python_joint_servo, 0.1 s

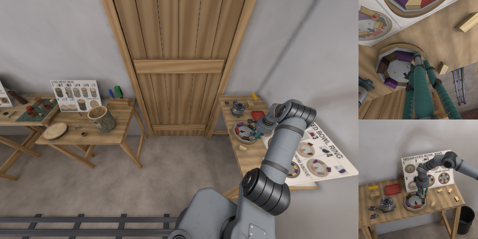R joints -9 9 62 73 -14 52 23, 678 23 43, 1 0 -100, -61 -80 -1, 32. Torso joints 853. Base. Camera 2 212 821, 52 35 -78, 57 -82 0
arm.servo_j([-0.158, 0.163, 1.074, 1.276, -0.237, 0.909, 0.405])
arm.gripper.move(0.032)
torso.move(0.853)
base.move(0.000, 0.000, 0.000)

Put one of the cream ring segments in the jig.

arm.servo_j([-0.159, 0.160, 1.082, 1.260, -0.250, 0.927, 0.416])
arm.gripper.move(0.046)
